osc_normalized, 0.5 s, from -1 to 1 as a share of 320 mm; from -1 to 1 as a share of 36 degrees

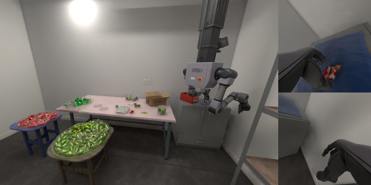R 390 -259 911, 0 0 -100, 100 0 0, 32, tips 15 14 124, 23 78 126, 5 43 74, -11 40 66, -27 38 60. L 602 272 854, -1 0 -100, -100 -5 1, 61, tips 15 -10 125, 24 -87 126, 5 -86 125, -14 -86 122, -36 -86 110. Base. Camera -1070 -761 1391, 38 89 -26, 92 -39 2

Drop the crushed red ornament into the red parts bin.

[0.000, 0.000, 0.000, 0.000, 0.000, 0.000, 0.34, 0.000, 0.000, 0.000, 0.000, 0.000, 0.000, 0.000, 0.000, 0.000, 0.000, 0.000, 0.000, 0.000, 0.000, 0.000, 0.005, 0.001, -0.092, 0.000, 0.000, 0.000, -0.28, 0.000, 0.005, 0.000, 0.000, 0.003, 0.000, 0.000, 0.000, 0.000, 0.000, 0.000, 0.000, 0.000, 0.000, 0.000, 0.000, 0.000, 0.000]
